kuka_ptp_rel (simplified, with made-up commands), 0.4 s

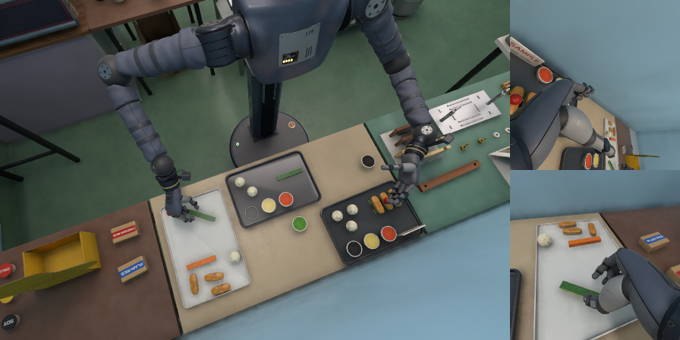R joints -57 67 23 107 33 -17 83, 394 -488 63, 31 40 -86, 79 -61 0, 17, tips 15 24 125, 15 69 125, 7 43 74, -10 40 66, -21 39 60. L joints 15 37 -19 92 109 -39 40, 570 152 222, 4 -99 9, -93 0 36, 96, tips 15 12 123, 21 -106 124, 4 -106 125, -13 -107 122, -28 -104 102. Torso joints 786. Base. Camera 620 -319 1041, -29 10 -95, 36 93 -1

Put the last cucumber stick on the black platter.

R: PTP_REL {A1 3.74, A2 -0.70, A3 -3.70, A4 -0.94, A5 -1.34, A6 -0.22, A7 0.15}
R: GRIP(17.1)
L: PTP_REL {A1 0.04, A2 0.00, A3 -0.06, A4 0.01, A5 -0.05, A6 0.04, A7 0.06}
